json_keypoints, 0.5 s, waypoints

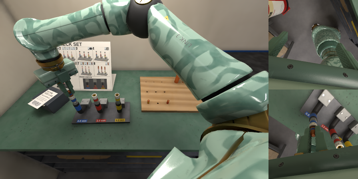R 563 -52 198, 1 0 -100, 22 -97 0, 11. L 383 291 298, 0 0 -100, 0 -100 0, 110. Base. Head -40 44. Camera 156 -52 511, 55 -46 -69, -64 -77 0
{"right": {"points": [561.8, -52.0, 318.1, 559.2, -36.6, 198.2, 566.1, -66.5, 198.1]}, "left": {"points": [383.1, 291.1, 418.3, 383.1, 225.9, 298.3, 382.9, 355.9, 298.2]}, "base": [0.0, 0.0, 0.000], "head": [-0.698, 0.766]}

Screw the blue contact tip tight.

{"right": {"points": [561.3, -53.3, 317.5, 568.9, -46.9, 197.5, 553.8, -60.1, 197.5]}, "left": {"points": [383.1, 290.5, 418.4, 383.1, 225.4, 298.5, 382.9, 355.4, 298.4]}, "base": [0.0, 0.1, 0.000]}
